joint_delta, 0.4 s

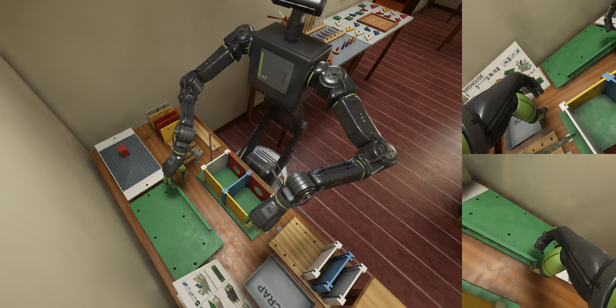R joints 63 16 -71 68 36 -60 63, 639 -37 122, 0 19 -98, 100 -7 -1, 32, tips 15 23 124, 23 70 125, 7 71 125, -10 40 66, -21 40 59. L joints 68 61 -67 91 73 -57 19, 567 322 226, -2 -8 -100, -98 20 0, 32, tips 15 -24 124, 23 -71 125, 6 -70 126, -10 -40 66, -22 -39 60. Torso joints 457. Base. Camera 808 396 939, -44 -37 -82, -69 72 4

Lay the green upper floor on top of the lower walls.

R476457493425447549530501t500500500i500500500m500500500r500500499l500500500 L478345463389399559610501t500500500i500500500m500500500r500500500l500500500 B500500500
